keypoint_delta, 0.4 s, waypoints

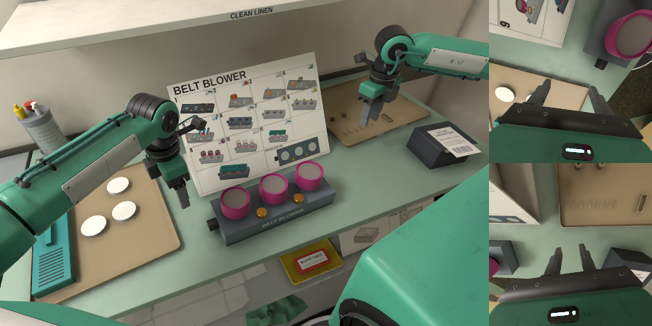R 336 490 662, 0 100 -1, 83 0 56, 34. L -176 499 422, 0 100 0, 54 0 -84, 77. Base. Camera 610, -3 70 71, 100 4 0

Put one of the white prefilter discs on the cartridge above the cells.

R500500500500499500500499500 L397534512540500556458500445 B500500500
